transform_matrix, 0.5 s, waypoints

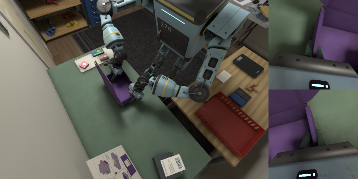R 529 -137 29, 44 -6 -90, -14 -99 -1, 23. L 542 97 24, 50 -6 -86, -13 -99 0, 9. Base. Camera 789 378 857, -34 -34 -87, -75 66 4
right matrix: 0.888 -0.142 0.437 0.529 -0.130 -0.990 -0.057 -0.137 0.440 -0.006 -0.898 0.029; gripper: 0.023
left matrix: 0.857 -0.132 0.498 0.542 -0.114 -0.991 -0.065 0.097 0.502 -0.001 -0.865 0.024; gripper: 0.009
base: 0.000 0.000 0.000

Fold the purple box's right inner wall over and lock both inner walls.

right matrix: 0.877 -0.145 0.458 0.527 -0.126 -0.989 -0.073 -0.145 0.463 0.007 -0.886 0.026; gripper: 0.000
left matrix: 0.845 -0.139 0.516 0.542 -0.118 -0.990 -0.075 0.096 0.522 0.002 -0.853 0.023; gripper: 0.004
